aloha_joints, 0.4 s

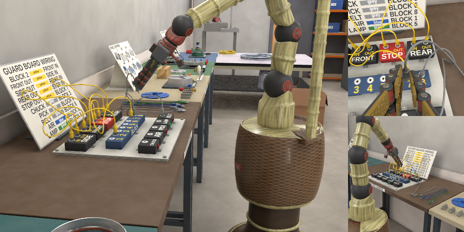R joints -12 -9 30 97 -38 36 63, 647 29 1050, 55 -26 -79, -43 -90 0, 12. Torso joints 86. Base. Camera 851 1497 1322, -22 -94 -27, -97 23 1
[-0.209, -0.152, 0.527, 1.688, -0.663, 0.635, 1.108, 0.09, 0.086, 0.000, 0.000, 0.000]

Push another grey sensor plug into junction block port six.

[-0.275, -0.210, 0.765, 1.631, -1.170, 0.530, 1.603, 0.00, 0.086, 0.000, 0.000, 0.000]
